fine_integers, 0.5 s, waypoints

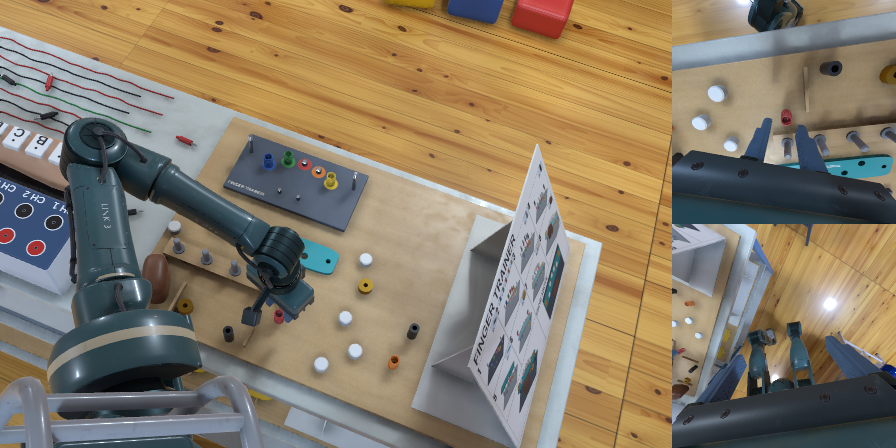R 335 -109 328, 0 0 -100, 0 -100 0, 110. L 284 354 74, 1 0 -100, -50 87 -1, 34. Base. Camera 150 -115 1217, 21 45 -87, 95 -31 7
33513,-10884,32763,-31403,24,18,11000,28366,35426,7363,-8030,30285,-87,3383,0,0,0

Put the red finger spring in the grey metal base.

33513,-10884,32762,-31404,26,20,11000,28120,35717,3826,-8015,30295,-99,3383,-2,-10,3
